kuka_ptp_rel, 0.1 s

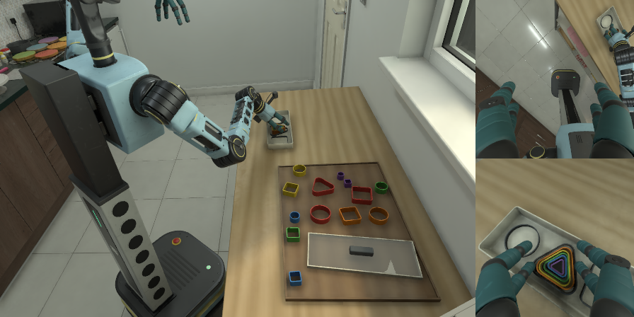R joints 28 15 -34 87 -4 -77 142, 615 -190 37, 60 -22 -77, -34 -94 0, 64, tips 19 -40 131, 19 40 131, -19 40 131, -19 -40 131. L joints 155 26 -129 80 -36 101 -52, 437 168 477, 0 0 -100, 0 -100 0, 112, tips 19 66 131, 19 -66 131, -19 -66 131, -19 66 131. Torso joints 685. Base. Camera -335 -932 775, 54 59 -60, 68 -73 -10

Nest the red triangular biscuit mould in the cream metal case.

R: PTP_REL {A1 0.23, A2 0.00, A3 0.13, A4 0.56, A5 0.17, A6 -0.73, A7 -0.26}
R: GRIP(64.7)
